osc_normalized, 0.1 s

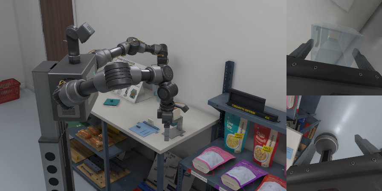R 550 -314 1105, 0 0 -100, 0 -100 0, 110. L 525 656 961, 0 0 -100, 48 87 0, 110. Base. Camera 516 -1604 1854, -5 92 -40, 100 6 0

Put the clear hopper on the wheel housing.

[0.000, 0.000, 0.000, 0.000, 0.000, 0.000, -1.00, 0.000, 0.000, 0.000, 0.000, 0.000, 0.000, -0.27, 0.000, 0.000, 0.000]
